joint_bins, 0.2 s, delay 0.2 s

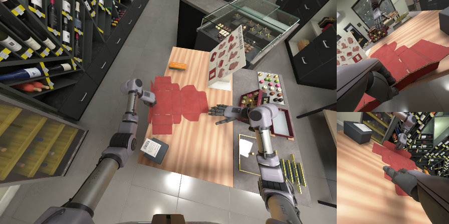R joints 9 36 109 63 -90 -44, 457 -350 990, -3 -6 -100, 49 87 -7, 46, tips 77 87 81, 30 143 97, 5 154 102, -20 144 98, -44 122 85. L joints 42 -5 56 34 -94 -83, 594 125 927, 0 0 -100, -1 100 0, 0, tips 15 -38 124, 21 -50 126, 5 -51 125, -11 -50 122, -28 -48 109. Torso joints 563. Base. Head 0 66. Camera 219 0 1652, 41 0 -91, 0 -100 0

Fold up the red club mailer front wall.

125 127 124 127 133 123 80 123 131 128 128 128 128 128 128 128 128 128 128 128 128 128 130 128 127 129 124 131 0 128 128 128 128 128 128 128 128 128 128 128 128 128 128 128 128 128 128 128 128 128
